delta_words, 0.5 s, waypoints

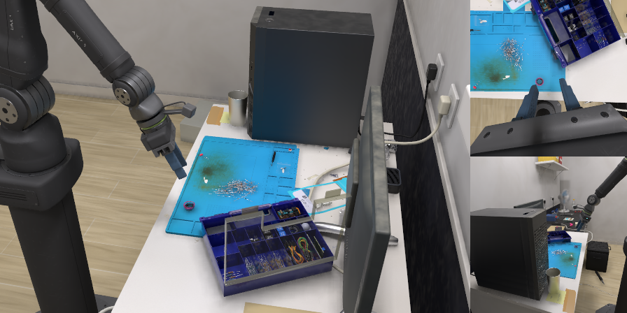R -119 712 982, 42 91 -8, 7 -12 -99, 44. Camera 1618, 1 57 82, 100 -1 0

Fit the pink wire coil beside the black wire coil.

R right 8 down 100 away 32 tipaway 5 cw 26 tipright 10
